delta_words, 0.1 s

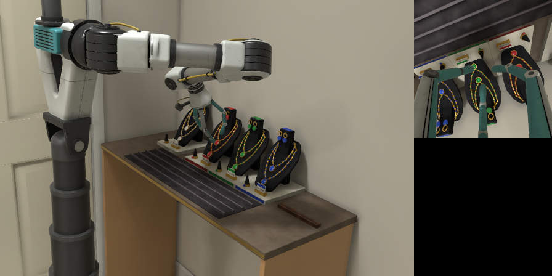R 50 557 1678, 35 90 26, 16 -33 93, 44, tips 0 -28 200, 25 14 199, -24 14 199. Base. Camera 722, 1 32 95, 100 -4 0

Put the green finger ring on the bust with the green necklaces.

R right 0 tipaway 0 close 1t500500500i500500500m500500500 B500500500
